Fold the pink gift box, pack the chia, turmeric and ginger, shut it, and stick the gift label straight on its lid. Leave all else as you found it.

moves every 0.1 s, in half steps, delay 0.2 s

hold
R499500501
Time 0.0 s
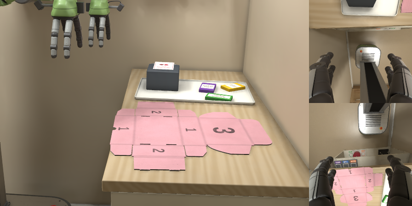C520 R438571554500600500507500600126t518426647i518574647m482574647r482426647e366536560 L450581639500600500493500400126t518574647i518426647m482426647r482574647e379539658

hold
hold
L497498500
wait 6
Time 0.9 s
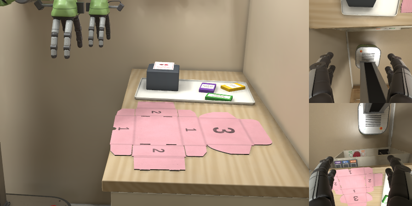C520 R438571554500600500507500600126t518426647i518574647m482574647r482426647e366537559 L450581639500600500493500400126t518574647i518426647m482426647r482574647e379539658

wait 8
L499500501
L499502504503502500500
L499506507507506498500
L500512511513512495500
L502516518517516494500
L504518523521522492500
L505520527527526492500
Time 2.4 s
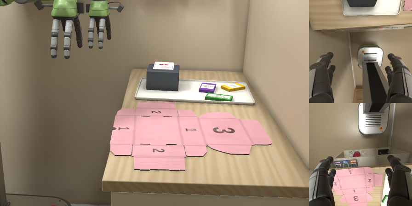C520 R438571554500600500507500600126t518426647i518574647m482574647r482426647e366537559 L450583641501600505489505401126t518574647i518426647m482426647r482574647e378540658

L508520529531532490500
L511518532536538490500
L515514533542544487500
L521508533548548487500e481516515
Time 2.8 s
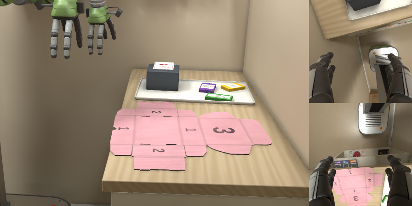C520 R438571554500600500507500600126t518426647i518574647m482574647r482426647e366537559 L452587647509597522472524407126t518574647i518426647m482426647r482574647e376541660

L527500530552554485500
L531492523555558485500
R499498499 L535484516562564484500
L537478507567568483500
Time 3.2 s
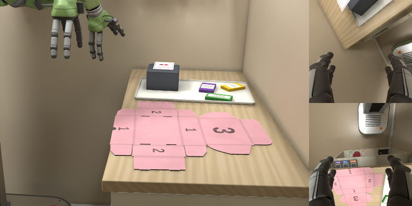C520 R438572554500600500507500600126t518426647i518574647m482574647r482426647e366537559 L457588654529584546447554434126t518574647i518426647m482426647r482574647e372544663

L534474502573568483500
L530474500577564481500
L521482503577558479500
L516492506567550475500
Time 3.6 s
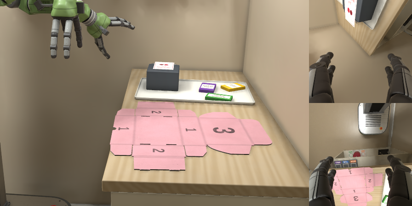C520 R437571554500600500507500600126t518426647i518574647m482574647r482426647e366537560 L466583657562554557437578495126t518574647i518426647m482426647r482574647e367545669

L514500505546542469500
L520504494517536467500
L530500476489532468500
L539492457469532471500
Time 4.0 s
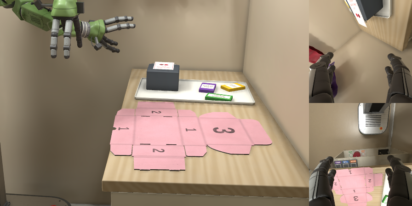C520 R437571554500600500507500600126t518426647i518574647m482574647r482426647e366537560 L471580657588515545460575552126t518574647i518426647m482426647r482574647e360547675

L544482440457536476500
L548476427448538482500
L548470419443540488500
L546466412440542494500e516508477
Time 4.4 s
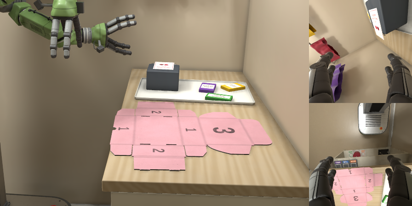C520 R437571554500600500507500600126t518426647i518574647m482574647r482426647e366537560 L479578648598501522489589545126t518574647i518426647m482426647r482574647e357551673

L542464411441544499500e519500477
L536464411439544507500e522498477
L529470415441544514500e522502477
L524472418443544521500e523502478
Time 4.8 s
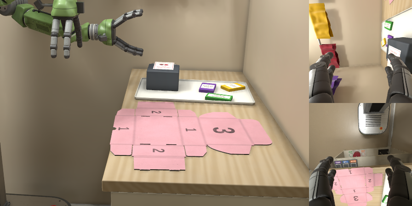C520 R438571554500600500507500600126t518426647i518574647m482574647r482426647e366536560 L488571629600498493502600507126t518574647i518426647m482426647r482574647e360553669

L518478424447542527500
L512480432450538533500e526498481
L506486440455534540500e528496482
Re500502500 L502494450458530545500e528494482
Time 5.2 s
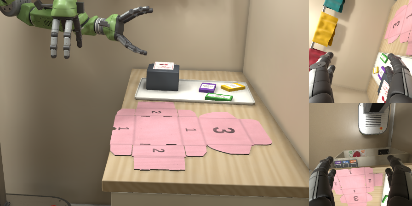C520 R437571554500600500507500600126t518426647i518574647m482574647r482426647e366536560 L493567610593503463485594470126t518574647i518426647m482426647r482574647e365553664

L498498460462524550500
L496502469468520552500e529494486
L492506479475516556500e528500488
L490512490480510557500e528500488
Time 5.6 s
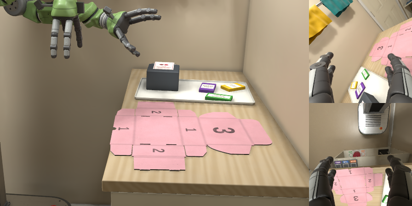C520 R438571554500600500507500600126t518426647i518574647m482574647r482426647e366537560 L493567599580515442451572451126t518574647i518426647m482426647r482574647e371551661

L489512498484506559500e528492490
L486520506488500560500e528490490
Re500502500 L485518516492494558500e527488492
L484520526497488560500
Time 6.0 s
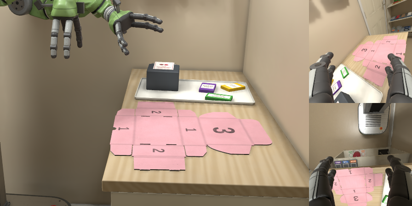C520 R438571554500600500507500600126t518426647i518574647m482574647r482426647e366537560 L491570595564535432424538447126t518574647i518426647m482426647r482574647e376550659

L484518535499484557500e525490493
L483516542502480554500e524494495
L485514546505478551500e524494495
L486510550507474548500
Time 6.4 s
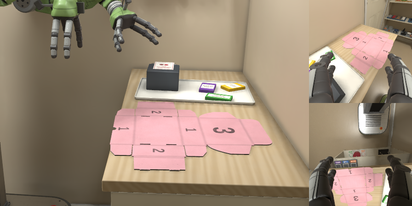C520 R438571554500600500507500600126t518426647i518574647m482574647r482426647e366537560 L488574600550556434420502440126t518574647i518426647m482426647r482574647e381548657

L488510554510472545500e521488498
L487508556511470541500e520492499
L487504559511470535500e518492498
L487500559511468532500
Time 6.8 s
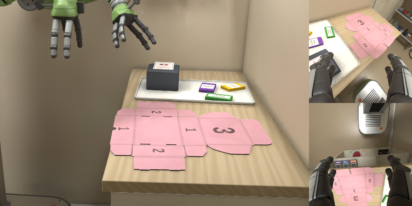C520 R438571554500600500507500600126t518426647i518574647m482574647r482426647e366537560 L485578611539574445435480427126t518574647i518426647m482426647r482574647e385546657

L488498557514468529500e517490499
L488496554514470526500e517494499
L491492551512472522500e516494501
L491492548511472518500e513492501
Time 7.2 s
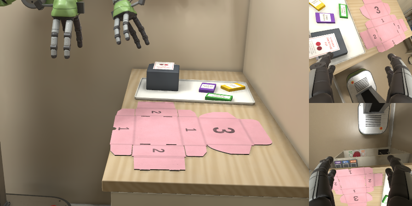C520 R438571554500600500507500600126t518426647i518574647m482574647r482426647e366537560 L482579624530586460459473413126t518574647i518426647m482426647r482574647e388543657

L492492544510474515500e511492500
L492492541512478514500
L493492534512482511500
L493492529509484508500e507498501
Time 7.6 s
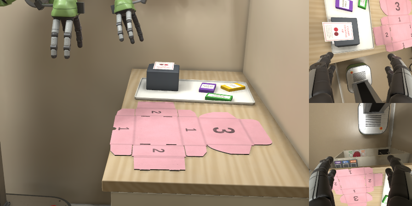C520 R438571554500600500507500600126t518426647i518574647m482574647r482426647e366537560 L480578634525593472481476405126t518574647i518426647m482426647r482574647e391542657

L494494524506486505500
L496494519504488504500
L496496513504492504500
hold
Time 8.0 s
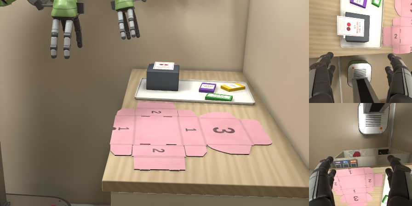C520 R438572554500600500507500600126t518426647i518574647m482574647r482426647e366537560 L479576641522596481494481402126t518574647i518426647m482426647r482574647e392541657

hold
L497498500
hold
hold
hold
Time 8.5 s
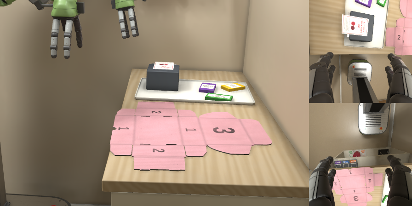C520 R438571554500600500507500600126t518426647i518574647m482574647r482426647e366537560 L479576643521596483498483401126t518574647i518426647m482426647r482574647e393540657

hold
hold
L497498500
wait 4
R498502496497500500500
R500504489493500499500
R501506479489498500500
R500508470486498501500e500502500
R501510463480496501500e499502499
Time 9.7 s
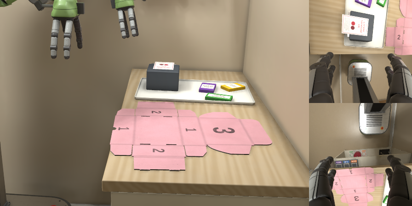C520 R438572553500600498507502600126t518426647i518574647m482574647r482426647e366537559 L478576643521596483498483401126t518574647i518426647m482426647r482574647e393540657

R504512457476496500500e499504499
R507512449470494500500e499506499
R509510443466494498500e499506499
R513506439463492496500e499508499
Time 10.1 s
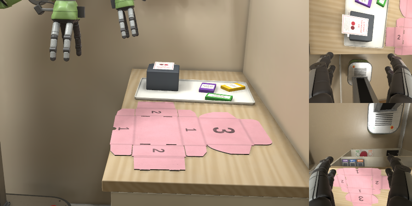C520 R439574545500599485504515599126t518426647i518574647m482574647r482426647e366538559 L478576643521596483498483401126t518574647i518426647m482426647r482574647e393540657

R517500434460490496500e500512500
R523496431457488496500
R531490431453486495500e501512499
R539482435450484492500e500512497 Le500496500
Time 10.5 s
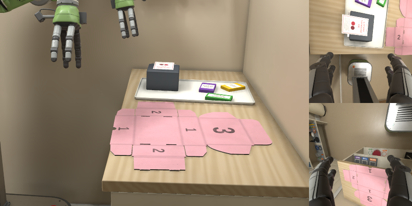C520 R442576532503592460499540592126t518426647i518574647m482574647r482426647e366540559 L478576643521596483498483401126t518574647i518426647m482426647r482574647e393541657

R547474440449480491500
R555468447447474489500e499516499
R565460456447470486500e497514497 Le500496500
R573456472446466485500
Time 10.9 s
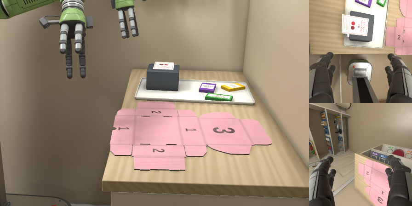C520 R450572517512573433492568573126t518426647i518574647m482574647r482426647e367543559 L478576643521596483498483401126t518574647i518426647m482426647r482574647e393541657

R582452491446460485500
R588452511447456486500e499514499
R595456533450450486500
R597462557451444488500
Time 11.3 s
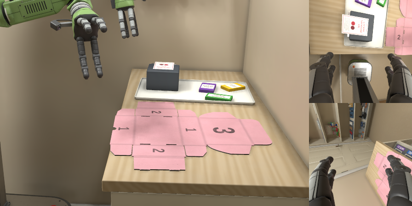C520 R466562510535542416486591540126t518426647i518574647m482574647r482426647e368547559 L478576643521596483498483401126t518574647i518426647m482426647r482574647e393540657

R596472581453440489500
R595480604456436492500
R588490623459432494500e503512500
R580502637463428496500e506510500
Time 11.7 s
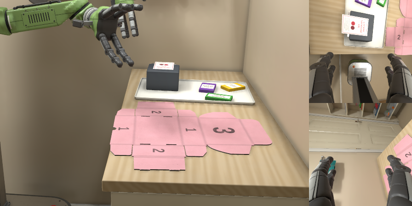C520 R487554521567510427486599501126t518426647i518574647m482574647r482426647e369550558 L478576643521596483498483401126t518574647i518426647m482426647r482574647e393540657

R571510644466428498500
R564516646468430503500
R556516642469430504500
R547518631472434507500
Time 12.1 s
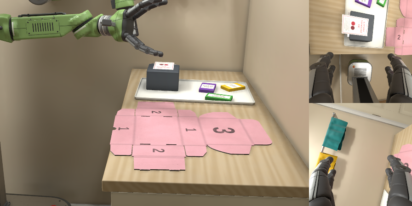C520 R506553549594493466496595469126t518426647i518574647m482574647r482426647e371553558 L478576643521596483498483401126t518574647i518426647m482426647r482574647e393540657

R541522617472438510500
R535522603472442512500
R530524585471446517500
R522528567471450520500
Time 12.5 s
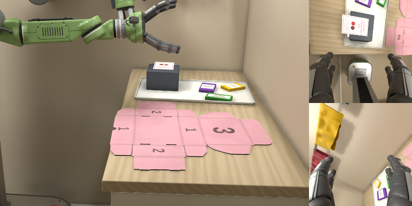C520 R517557578599495512510587451126t518426647i518574647m482574647r482426647e379555559 L479576643521596483498483401126t518574647i518426647m482426647r482574647e393540657

R517536549470454524500
R512542531468460525500
R508544515467464530500
R500548500467470532500
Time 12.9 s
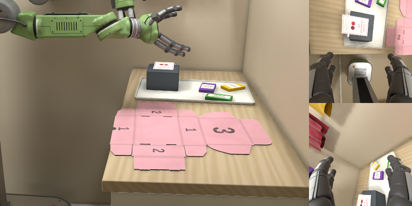C520 R522564594589513545519577439126t518426647i518574647m482574647r482426647e390548560 L478576643521596483498483401126t518574647i518426647m482426647r482574647e392540657

R495546485467474532500
R490546472467478532500
R489540459464482532500
R484538450464484532500
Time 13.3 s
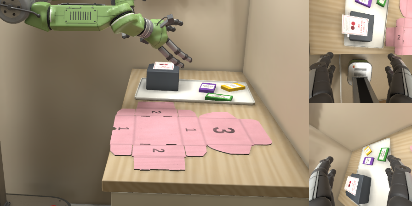C520 R523576595571542556519566427126t518426647i518574647m482574647r482426647e401541559 L479576643521596483498483401126t518574647i518426647m482426647r482574647e392540657

R482532443469488531500
R481526438470492529500
R481518436470494529500
R481512436471496528500
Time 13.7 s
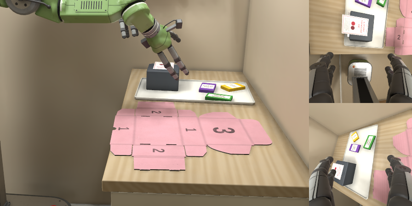C520 R519585585552569550515551415126t518426647i518574647m482574647r482426647e410535557 L478576643521596483498483401126t518574647i518426647m482426647r482574647e392540657

R481508436473496524500
R481506438475498521500
R482500443478500518500
R484496450481500518500
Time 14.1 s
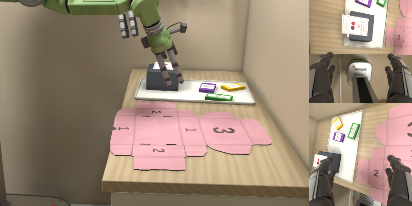C520 R515589571536586536510535407126t518426647i518574647m482574647r482426647e416529555 L479576643521596483498483401126t518574647i518426647m482426647r482574647e392540657

R484496458484500515500
R486496465486500512500
R489496471489500509500
R492496479492500506500
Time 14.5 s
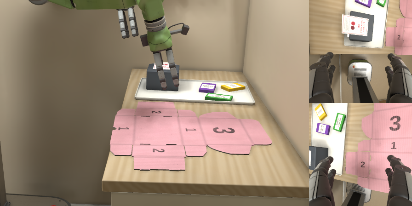C520 R512589560525594524507523403126t518426647i518574647m482574647r482426647e420525554 L478576643521596483498483401126t518574647i518426647m482426647r482574647e392540657

R494496489
Re506558500
hold
Re506560500
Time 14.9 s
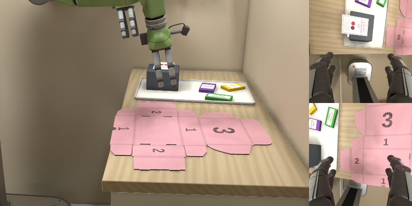C520 R510588555520596518506517402126t518426647i518574647m482574647r482426647e421523553 L479576643521596483498483401126t518574647i518426647m482426647r482574647e392540657

Re506560500
Re506560500
Re506560500
Re506560500
Re506560500
Re506560500
R497498500
R494498500
Re503560500
R497498500
hold
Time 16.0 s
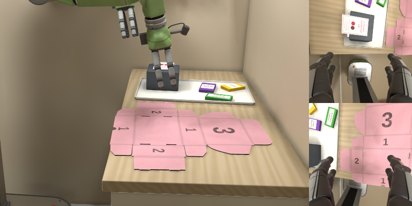C520 R510588555520596518506517402126t518426647i518574647m482574647r482426647e420523553 L478576643521596483498483401126t518574647i518426647m482426647r482574647e392540657

hold
Re506560500
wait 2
R535498497t500506500i500495500m500495500r500505500 L539502496t500494500i500506500m500506500r500494500
R575498496499500501500t500511500i500489500m500489500r500511500 L582506491t500489500i500511500m500511500r500489500
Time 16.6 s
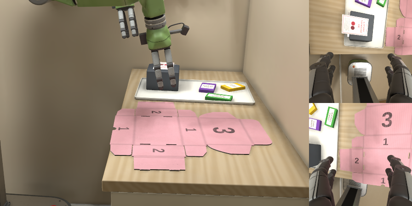C520 R510588555520596518506517402126t518426647i518574647m482574647r482426647e420523553 L479576643521596483498483401126t518574647i518426647m482426647r482574647e392540657

R599498493t500511500i500489500m500489500r500511500 L607508487t500489500i500511500m500511500r500489500
R593502494t500509500i500489500m500489500r500511500 L610510487t500491500i500511500m500511500r500489500
R558498496t500506500i500489500m500489500r500511500 L607508487t500494500i500511500m500511500r500489500
Rt500505500i500489500m500489500r500511500 L600506489t500495500i500511500m500511500r500489500
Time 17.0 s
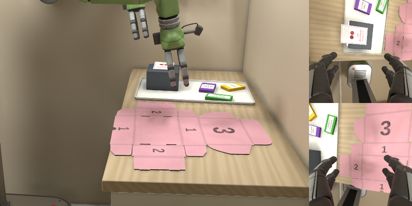C520 R522588554519597518505517402111t518436647i518564647m482563647r482436647e434519552 L492577641520597483498483401111t518564647i518436647m482436647r482564647e406538656

Rt500505500i500489500m500489500r500511500 L594504489t500495500i500511500m500511500r500489500
Rt500507500i500489498m500489498r500511498 L590510491t500493500i500511498m500511498r500489498
Rt500508500i500489494m500489494r500511494 L581536498t500492499i500511493m500511493r500489493
Rt500508500i500488488m500488488r500512488 L567558507t500492500i500512488m500512488r500488488
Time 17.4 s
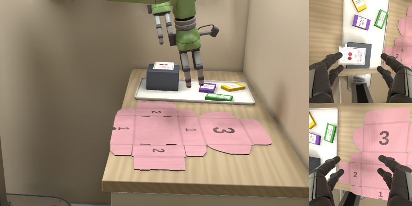C520 R530588554519597518505517402090t518444647i518550647m482550647r482450647e441515551 L514579639519597483498483401090t518556647i518450647m482450647r482550647e426533654

Rt500508497i500490486m500490486r500510486 L539546508t500491497i500510486m500510486r500490486
Rt500509493i500496493m500496493r500504493 L514518505t500491493i500504493m500504493r500496493
Rt500509490i500498495m500498495r500502495 Lt500491490i500502495m500502495r500498495
Rt500508490 Lt500494492i500501498m500501498r500499498
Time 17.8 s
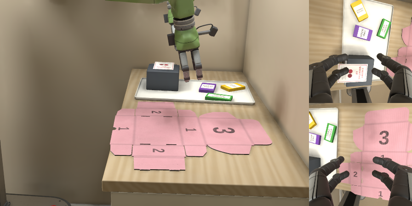C520 R530588554520596517505517402063t518455646i518534636m482534636r482466636e441516551 L528588639519597483498483401064t518545646i518466635m482466635r482534635e438531654

Rt500504494 Lt500496495
Rt500502496 Lt500497496
Rt500502496 Lt500497495
Rt500502501i500496499m500496499r500504499 Lt500498501i500504499m500504499r500496499
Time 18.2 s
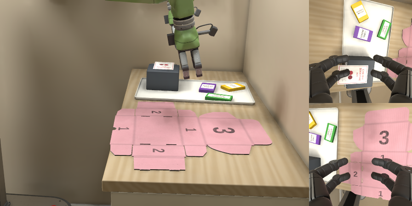C520 R530588554520596518505517402051t518466635i518532631m482532631r482468631e441516551 L528588640521596483498483401052t518535636i518468631m482468631r482532631e438531654

Rt500500501i500499500m500499500r500501500 Lt500501501i500499500m500499500r500501500
Rt500501500i500499500m500499500r500501500 Lt500499499i500501500m500501500r500499500 B500497500
Rt500501497i500502501m500502501r500498501 Lt500499497i500498501m500498501r500502501 B501490500
Ri500502500m500502500r500498500 Lt500499497r500501500 B502478500
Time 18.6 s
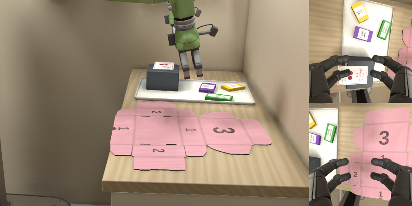C520 R530588554520596518505517402047t518467634i518530630m482530630r482470630e441516551 L528588640521596483498483401048t518533634i518470630m482470630r482530630e438531654

L497498494500500500500i500499500m500499500r500501500 B504466500
L498498487 B505455500
B506448500
B506442501
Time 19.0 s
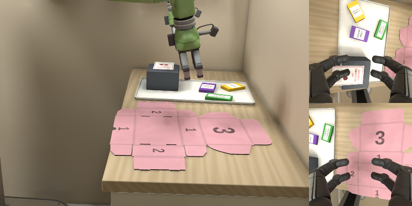C520 R530588547520597517506516401048t518468631i518532631m482532631r482468631e441516543 L528588633521596482498482402048t518532631i518468631m482468631r482532631e438531646

B506439501
B506438501
B506440500
B505444500
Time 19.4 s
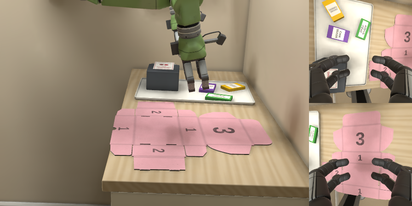C520 R531589522520596518506517402048t518468631i518532630m482532630r482468630e442516520 L529588608521596483498483401048t518532630i518468631m482468631r482532631e439531623

B505451500
B504459500
B503470500
B502481500
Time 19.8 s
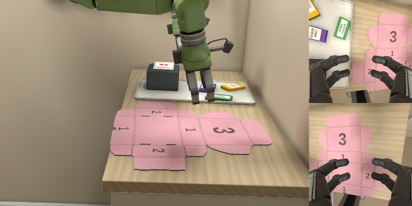C520 R532588498520596518506517402048t518468631i518532630m482532630r482468630e443516496 L530588584521596483499483401048t518532630i518468631m482468631r482532631e439531599

hold
hold
hold
hold
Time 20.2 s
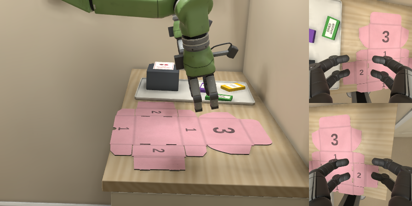C520 R532588489520596518506517402048t518468631i518532630m482532630r482468630e443516487 L530588575521596483498483401048t518532630i518468631m482468631r482532631e440531591

hold
hold
hold
hold
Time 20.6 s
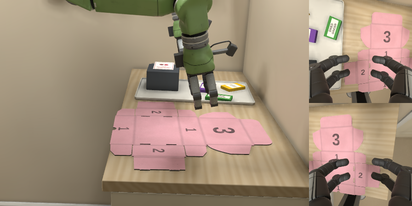C520 R532588491520597517506516402048t518468631i518532630m482532630r482468630e443516488 L530588577521596483499483402048t518532630i518468631m482468631r482532631e440531591

hold
hold
hold
R497504500 L497504500
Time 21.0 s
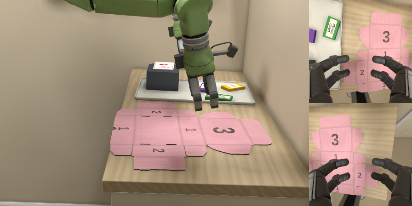C520 R532588490520596518506517402048t518468631i518532630m482532630r482468630e443516488 L530588576521596483498483401048t518532630i518468631m482468631r482532631e440531591

R496516499e506516500 L499516499e506516500
R496534499e506534500 L499534499e506532500
R497550500e506546500 L497548500e504544498
R499550501e506546500 L497552500e503546500
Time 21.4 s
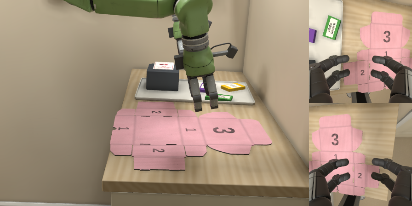C520 R532590490520596518506517402048t518468631i518532630m482532630r482468630e444517488 L530590576521596483498483401048t518532630i518468631m482468631r482532631e440532591

R497546500e506546500 L497548500e503546500
R497542500e504544498 L497544500e504544498
R497536500e504542498 L497536500e506542500
R496526502e503534500 L497524500e506534500
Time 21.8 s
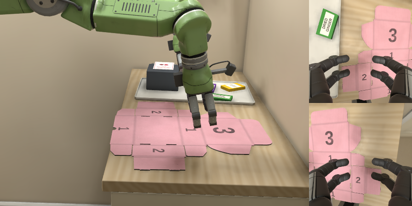C520 R532601490519597518506517402048t518468631i518532630m482532630r482468630e444527488 L530601576521596483498483401048t518532630i518468631m482468631r482532631e440542591

L497510500
hold
R497496500
hold
